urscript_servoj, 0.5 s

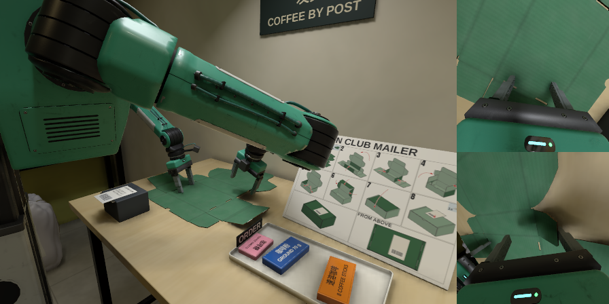R joints 64 18 -87 81 80 -63 49, 579 42 56, -7 37 -93, 18 -91 -37, 98. L joints 75 56 -120 119 52 -45 20, 429 232 17, 14 -21 -97, -85 -53 0, 76. Torso joints 730. Base. Camera 16 -663 436, 55 79 -27, 82 -58 -1
servoj([1.1109, 0.3143, -1.5266, 1.4126, 1.4017, -1.1052, 0.8528]) # right
rq_move(28) # right
servoj([1.3042, 0.9784, -2.0875, 2.0766, 0.9128, -0.7898, 0.3416]) # left
rq_move(80) # left
set_torso([0.730])
set_base([0.000, 0.000, 0.0000])

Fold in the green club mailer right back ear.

servoj([1.1756, 0.0490, -1.6269, 1.2691, 1.2926, -1.2349, 1.0506]) # right
rq_move(30) # right
servoj([1.2917, 0.9712, -2.0869, 2.0681, 0.8911, -0.7872, 0.3570]) # left
rq_move(81) # left
set_torso([0.729])
